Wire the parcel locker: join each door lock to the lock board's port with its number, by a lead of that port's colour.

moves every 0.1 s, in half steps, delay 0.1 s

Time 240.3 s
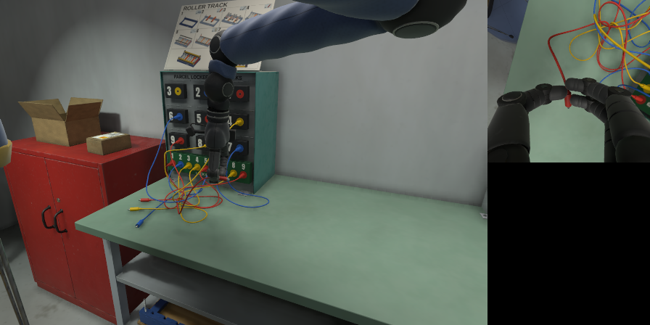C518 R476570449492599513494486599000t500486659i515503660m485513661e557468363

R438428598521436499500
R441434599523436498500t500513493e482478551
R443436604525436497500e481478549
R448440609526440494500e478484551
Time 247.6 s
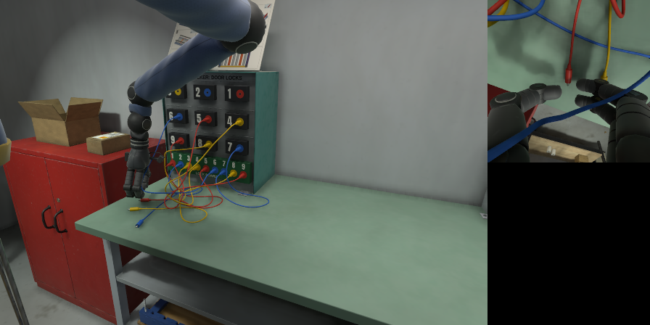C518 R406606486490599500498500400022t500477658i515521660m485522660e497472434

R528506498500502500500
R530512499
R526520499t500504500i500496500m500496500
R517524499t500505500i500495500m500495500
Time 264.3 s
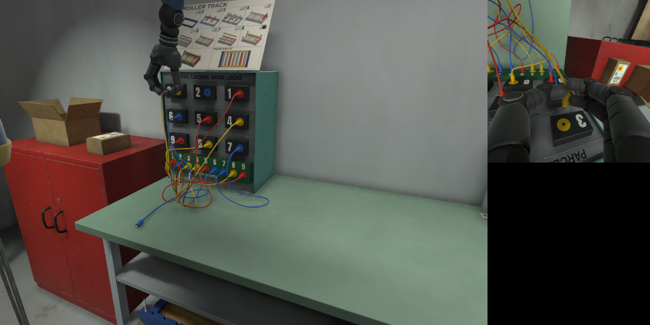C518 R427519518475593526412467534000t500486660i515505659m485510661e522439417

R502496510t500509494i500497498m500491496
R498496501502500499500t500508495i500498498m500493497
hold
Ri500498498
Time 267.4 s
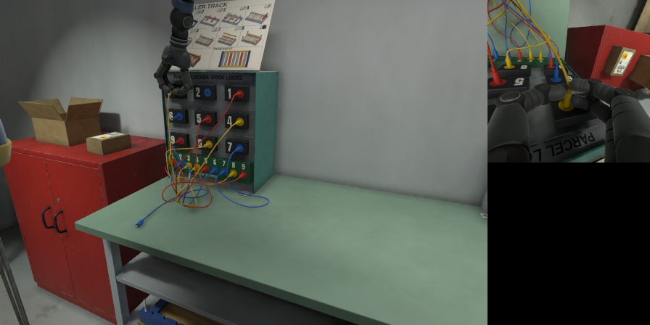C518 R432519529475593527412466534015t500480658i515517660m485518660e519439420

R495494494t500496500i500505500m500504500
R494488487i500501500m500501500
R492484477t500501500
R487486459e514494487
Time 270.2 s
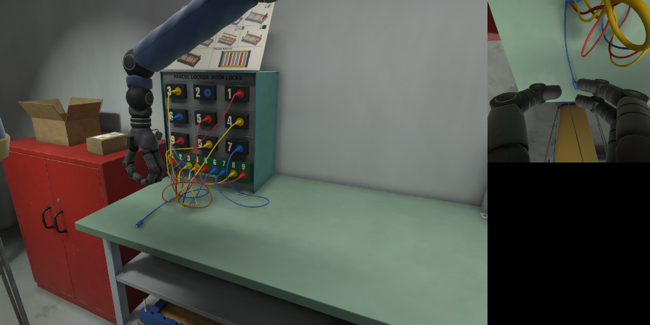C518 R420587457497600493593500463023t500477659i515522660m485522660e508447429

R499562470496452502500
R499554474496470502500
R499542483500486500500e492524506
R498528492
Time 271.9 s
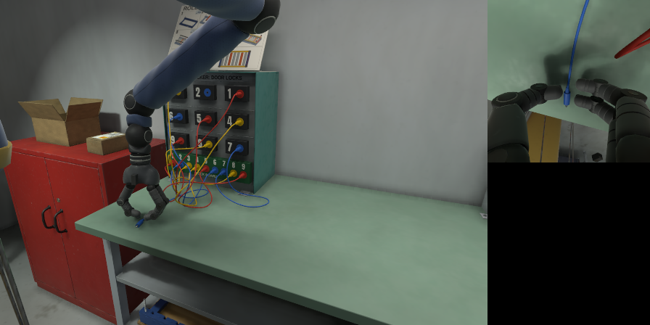C518 R420612450498599489599501488015t500481659i515518660m485518660e504463431

R497510495t500503500i500495500m500495500
Rt500503500m500495500
Rt500504500i500496501m500495500
R496500497t500504500i500497501m500495500
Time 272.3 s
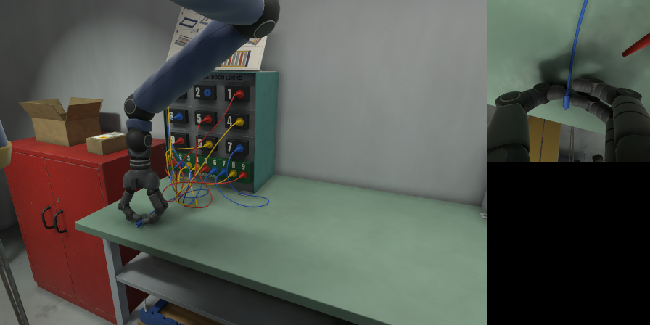C518 R420614450498599490599500488007t500484658i515513659m485513660e504464431

Rt500499500i500497502m500500499
Ri500496501m500500499
Ri500496501
Ri500496501
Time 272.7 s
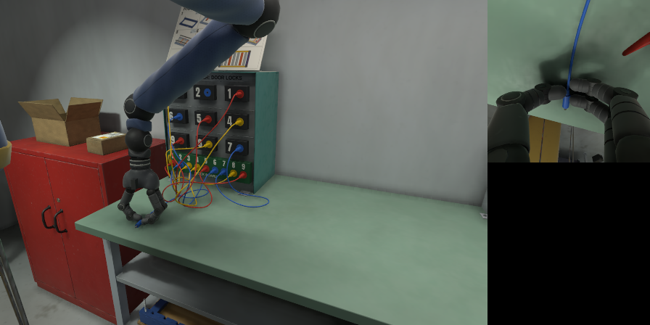C518 R420614450498599490599500488005t500484659i515509659m485512660e504464431

Ri500496501
Ri500496501
Rt500501500i500499501
Rt500505499i500499500m500497499
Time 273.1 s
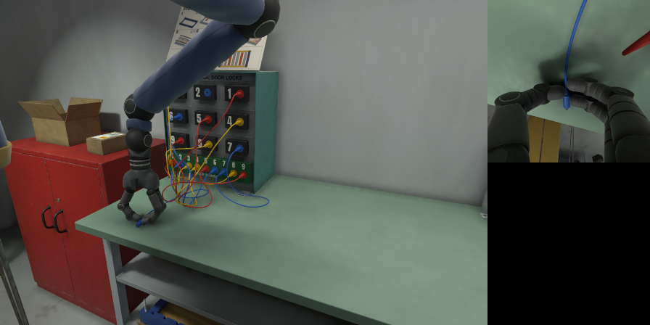C518 R420614450498599490599500488003t500483659i515505659m485512660e504464431

R497500499t500505498
R497494499
R497484499m500497499
R500466500500504500500
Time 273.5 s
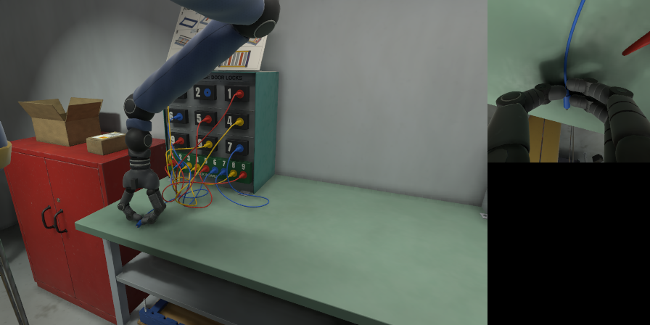C518 R420613450498599490599501488002t500485659i515506660m485512660e504463431

R502452504502510499500i500498499
R506440508502528499500
R510430511504546498500e534464477
R514424515504560498500e540462472
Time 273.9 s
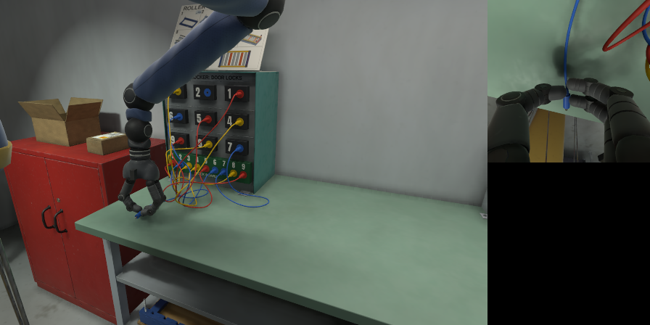C518 R421603451497600492596501474001t500485659i515506660m485512660e509456428

R516422519504572500500e547464464
R518422520504580500500
R519420522505582502500
R517424523504582503500
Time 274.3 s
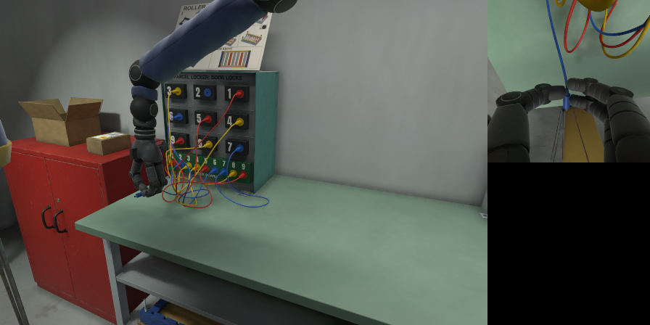C518 R425587455494600498570503429001t500485658i515506660m485512660e519449420

R518424525503580505500
R519426526501580506500
R522426527500582509500e543476455
R523426529500580509500e539476457
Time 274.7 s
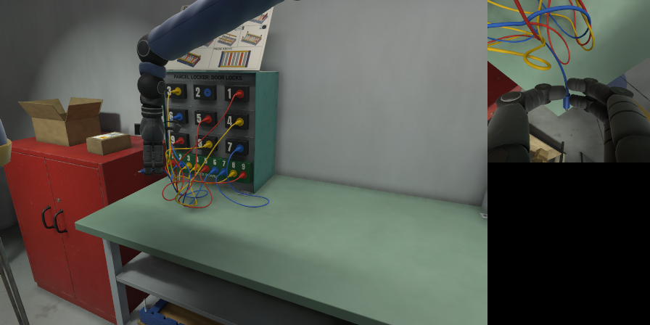C518 R430571461490599504517506402001t500485658i515506660m485512660e528444412

R521426530501580511500e534478460
R522428532499582512500
R523428534497578512500
R524432533496578515500
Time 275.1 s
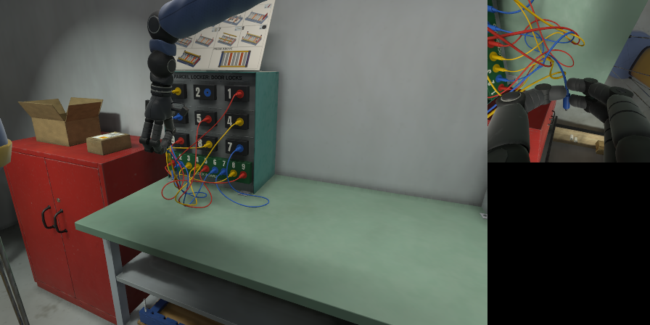C518 R435556468486598511459504409001t500485658i515506660m485512660e534440404

R525430534497580517500e529488459
R526434536497578517500t500503499m500497499e525486464
R525434539495580518500t500504499i500498499
R524436542494578520500t500505498i500497498m500496498
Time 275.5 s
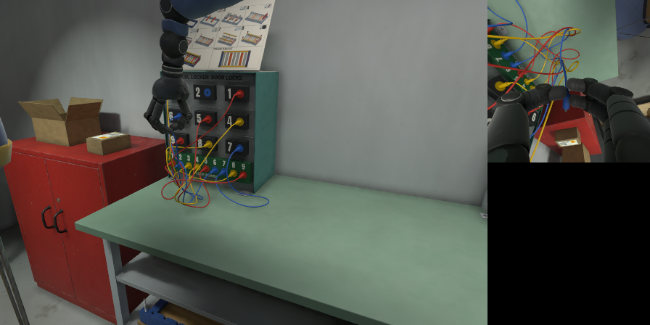C518 R441542476482597517416494446000t500485658i515505660m485511660e540437397

R529438546492578521500
R531442547492576521500t500506497i500496498m500495498e518496474
R529444548493574523500
R529448552492568521500i500496498m500494498
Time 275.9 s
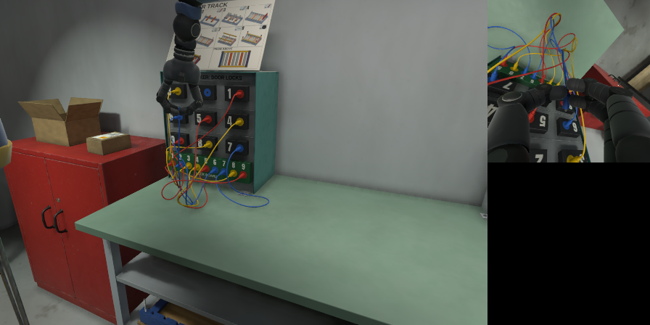C518 R447529486478595523403478500000t500486659i515505660m485511660e543436392

R531456556493560519500t500507496i500495497
R530464559496544515500t500508495m500493497
R527474558498530510500i500495497
R521482550498514505500t500509495i500494497m500492496e491496513
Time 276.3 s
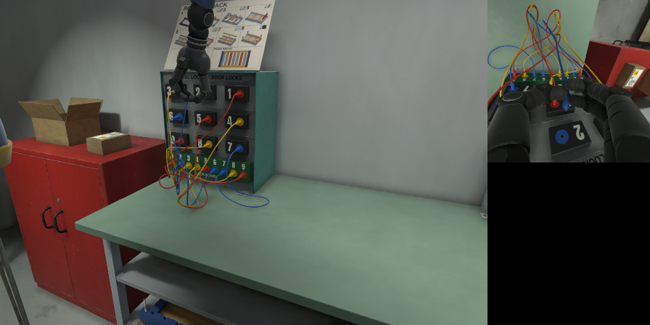C518 R454521498476593528414466538000t500486659i515504659m485511660e543437392

R516490539t500508496i500495498m500493497
R510494526502502499500t500506496i500497498m500494497
R504498514t500507496i500497498
R501498506502500499500
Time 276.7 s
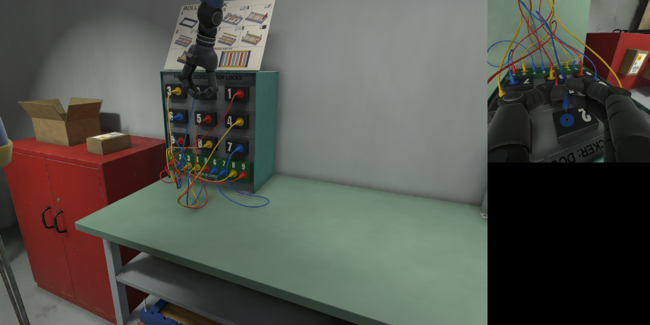C518 R458520506476593528416465542000t500486659i515503660m485511660e541436394

Ri500496498
hold
hold
R498498505
R502498513502496499500
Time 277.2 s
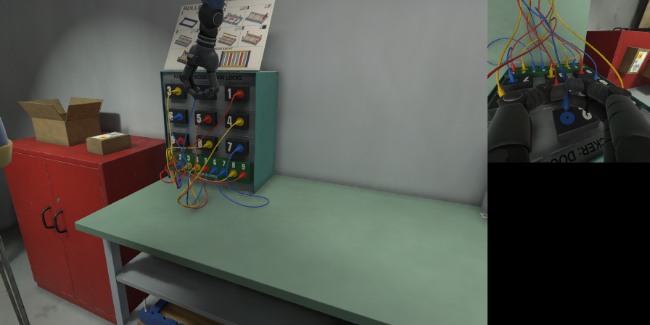C518 R458520507476593529416465541000t500486659i515503660m485511660e541436395

R505498520
R508498521501496497500
R507498519
R504496514
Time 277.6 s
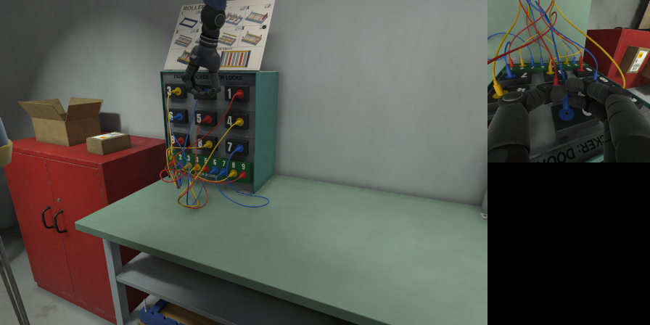C518 R460520511476593529414466539000t500486659i515503660m485511660e540436397

R504490509
R507486510i500496497m500493497
R510486515t500508495i500495497m500492497
R510490522t500510494i500494496m500490495
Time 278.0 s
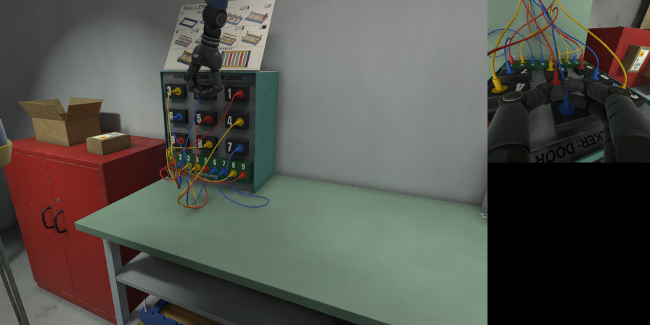C518 R461519513476593528414466539000t500487659i515503660m485511661e539435398

R508492521t500511493i500493496
R508494521t500512493m500488494
Rt500513492i500492495m500487493
hold
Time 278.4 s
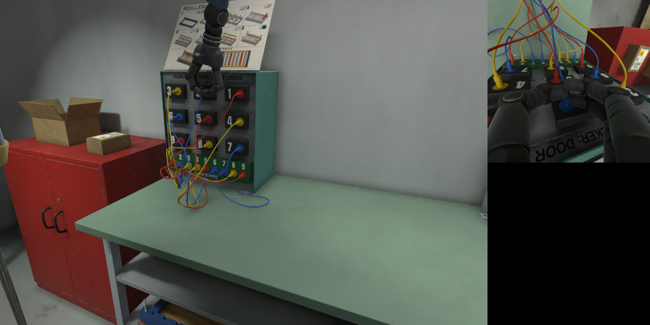C518 R462519514476593528414466539000t500487659i515502659m485512661e538436399

hold
R502498510t500511493i500495496m500489494
R501498502t500503496i500504499m500497496e506496490
R500500500t500494498i500515500m500506498
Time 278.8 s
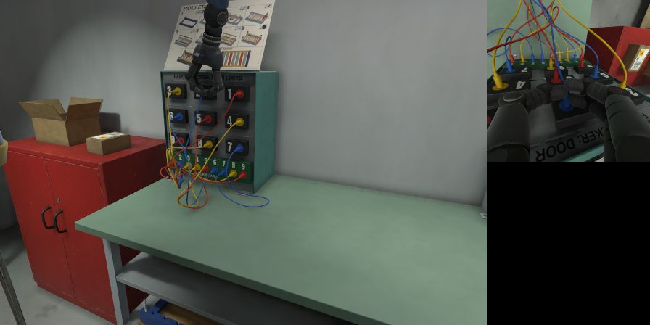C518 R462519514476593528414466539000t500487659i515503659m485512661e539435398

R500498500t500490500i500518501m500509499
Rt500489501i500517502m500510501
R498492496t500490503i500508501
R491486482t500497500m500502500
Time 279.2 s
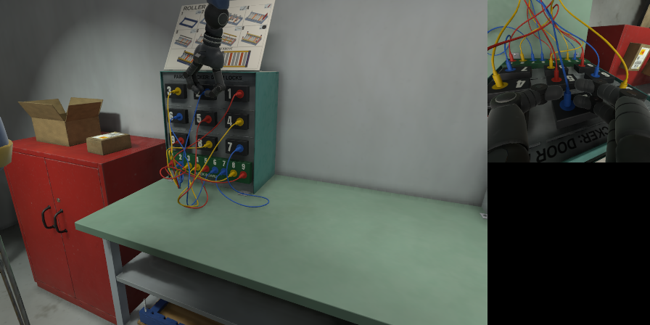C518 R462519514476593529414466539022t500476659i515521660m485521660e539435397

R484474466t500501500
R461470441
R433474425499500498500e506486488
R404490428497500493500
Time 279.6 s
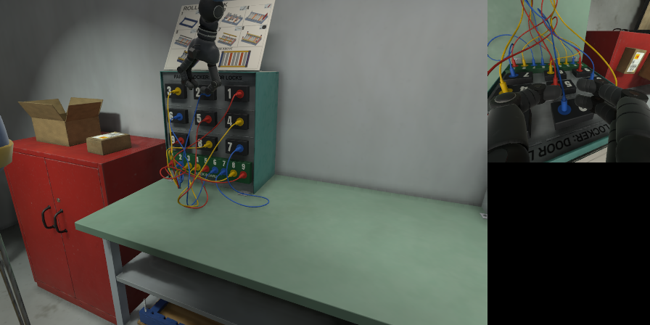C518 R455514503476593529414466539022t500477659i515521660m485521660e541432394

R383508445492500488500
R370532469490500483500
R374548491488500479500e402484611
R384558508490500478500
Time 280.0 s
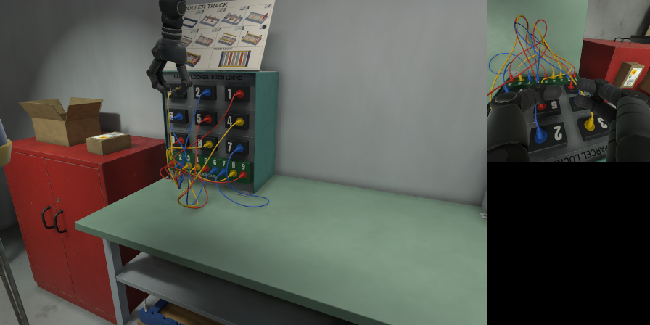C518 R431520495487596524411478541022t500477659i515521660m485521660e527429411

R395562517490498478500
R408570526490500478500
R414578534490500478500
R421586544490500478500
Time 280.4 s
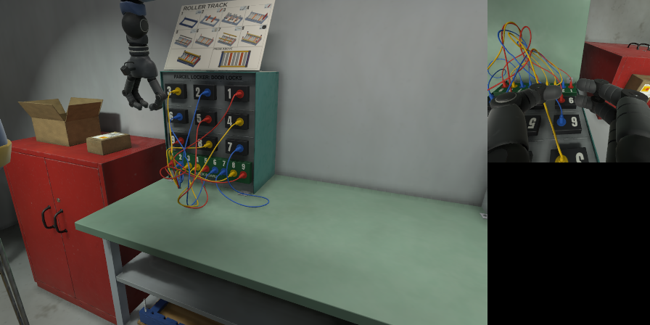C518 R412535500502599516409495541022t500477659i515521660m485521660e499431433

R432594552492500477500e359538580
R443604558492500477500e356544571
R459610562492500477500
R475614565492500477500e359554549
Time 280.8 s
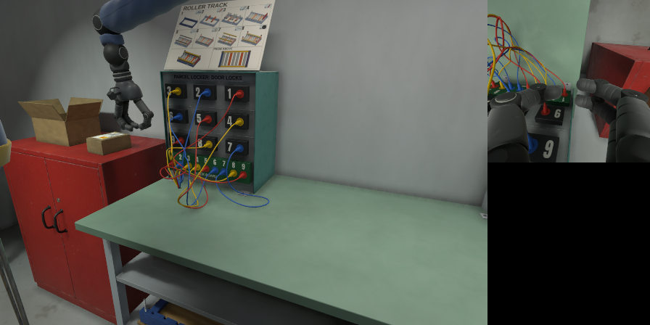C518 R400557512518598508410513541022t500477659i515521660m485521660e469440448

R500616564492500479500e359528538
R524608564496500482500e378520527
R547596557498500487500
R562578546
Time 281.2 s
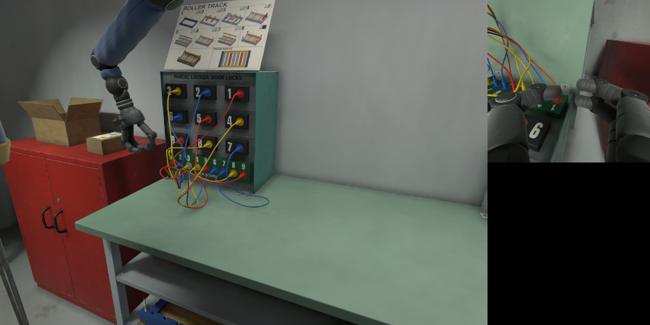C518 R403580525530595502412527540022t500477659i515521660m485521660e444447454

R572560530
R563536516502498499500
R543518506
R522506500
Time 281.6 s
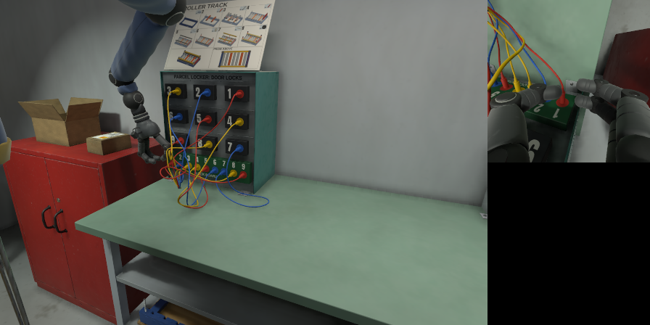C518 R416589530531595502412528539022t500477659i515521660m485521660e447454454

hold
R500498500
hold
hold
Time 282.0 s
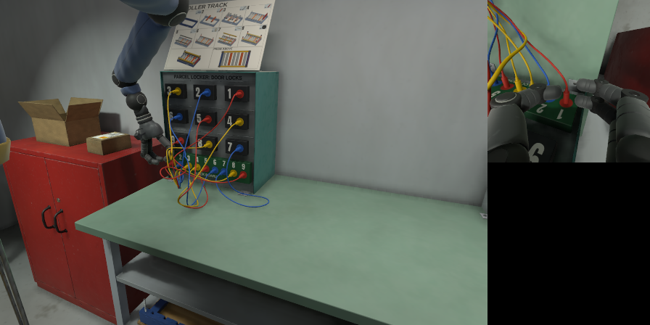C518 R417590530531595503412528540022t500477659i515521660m485521660e448454453

hold
hold
R501496497
hold
hold
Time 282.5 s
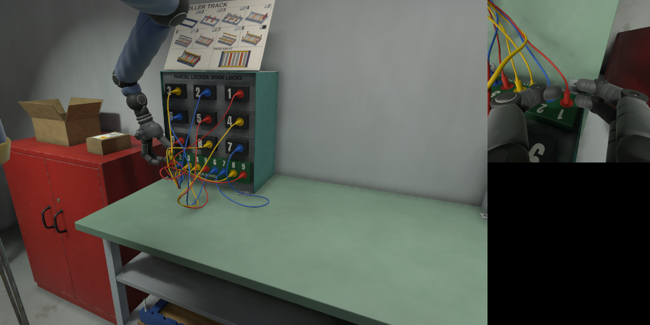C518 R417590530531595503412528540022t500477659i515521660m485521660e448454453

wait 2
R503502501
R507508506t500504500i500496500m500496500
R509516509t500505500i500495500m500495500
R510520511i500495500m500495500
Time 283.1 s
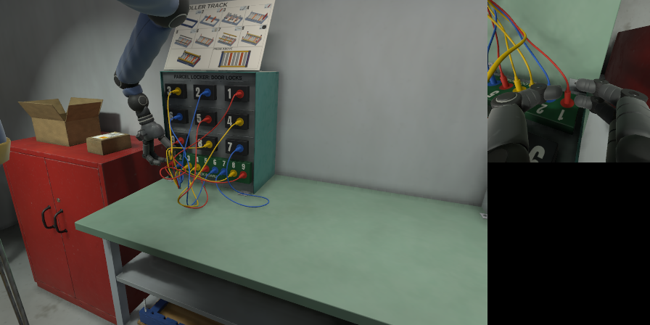C518 R419592532531595503412528540016t500480659i515519660m485519660e447456453

R510518506t500503500i500495500m500495500e487518502
R505512502t500503500i500495500m500495500
R502504499t500503500i500495500m500495500
Rt500504500i500495500m500495500
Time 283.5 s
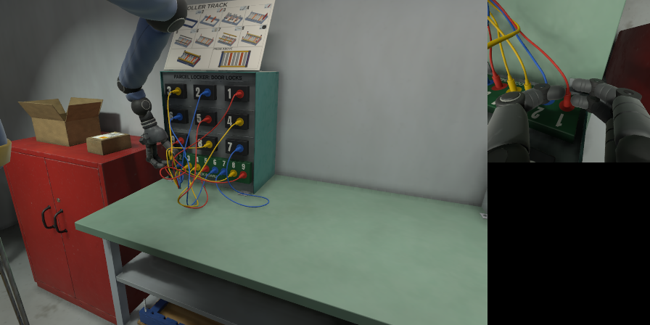C518 R420595533531595503412528539007t500484659i515513660m485513660e446458454

Rt500499500i500495500m500495500
Ri500495500m500500499
Rt500503498i500499499m500498498
Rt500508495i500497497m500495496
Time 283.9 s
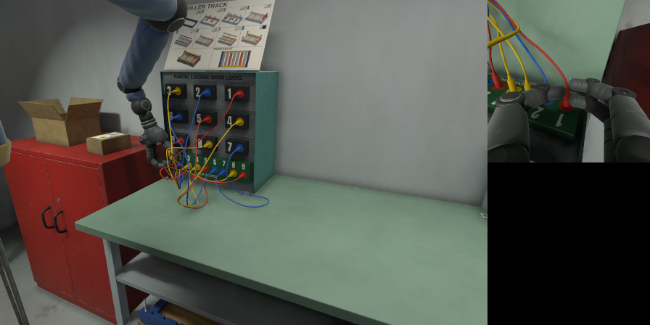C518 R420595533531595503412528539004t500483659i515508660m485512660e446458454

Rt500509495i500497497m500494497
Ri500496498m500492497
Rt500509495
Rt500510495i500496498m500491496
Ri500496498m500490496
Rt500511493i500495497
R500498500t500511493i500494497m500489495
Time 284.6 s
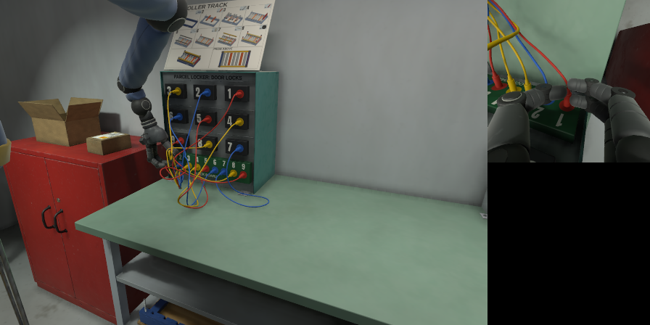C518 R420595533531595503412528539002t500486659i515507659m485513660e447458453

R502498504
R503498507t500512492m500488494
R506498508
R507496510t500513492i500494497m500488495
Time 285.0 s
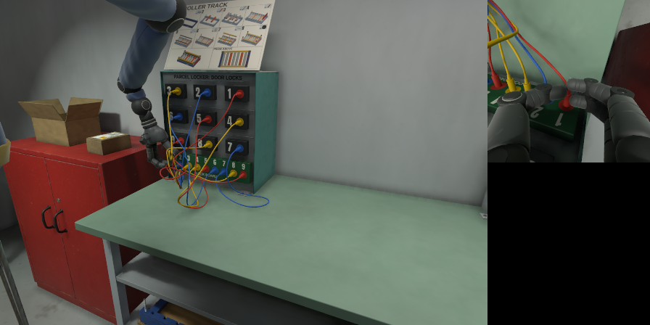C518 R420595533531595503412528539000t500486659i515505658m485512660e446459454

R508496512
R507496514
R509496518
hold
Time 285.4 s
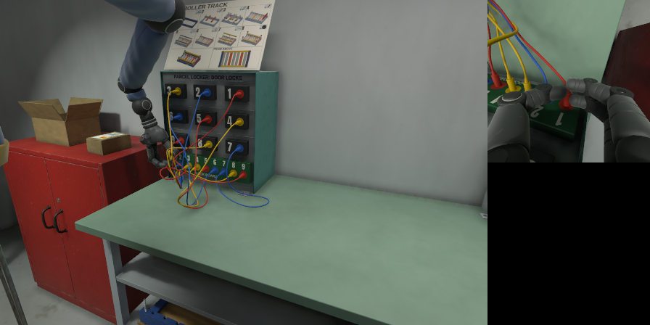C518 R420595534531595503412528539000t500486659i515505658m485512661e445459454

hold
R506496508m500488494
R502498499t500508494i500500498m500493495
Rt500499498i500509501m500502498
